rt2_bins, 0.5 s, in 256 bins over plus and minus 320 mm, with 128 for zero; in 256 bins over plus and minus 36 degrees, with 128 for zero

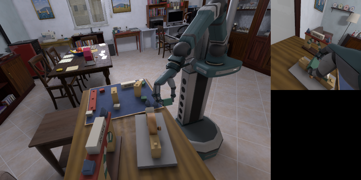R 425 -594 235, 46 -5 -89, -3 -100 4, 35, tips 15 20 124, 21 70 126, 4 70 125. Base. Camera 842 -817 589, -83 18 -53, 27 96 -9

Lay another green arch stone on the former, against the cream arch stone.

0 105 109 115 133 111 91 201 128 128 128 128 128 128 128 128 128 128 128 128
